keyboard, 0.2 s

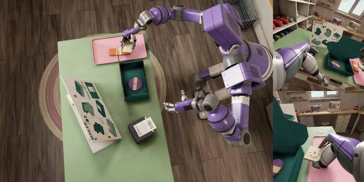R -87 1529 895, -8 82 -57, -99 0 13, 34, tips 15 13 124, 15 80 126, 6 44 63, -10 42 56. L 174 1378 486, -33 68 66, 80 -17 57, 96, tips 15 12 123, 21 -106 124, 4 -106 125, -13 -107 122. Base. Camera 2435, -2 93 36, 100 2 0

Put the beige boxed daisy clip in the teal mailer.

R> d14 r10 s44 q6 x15 ring 0 2 -1
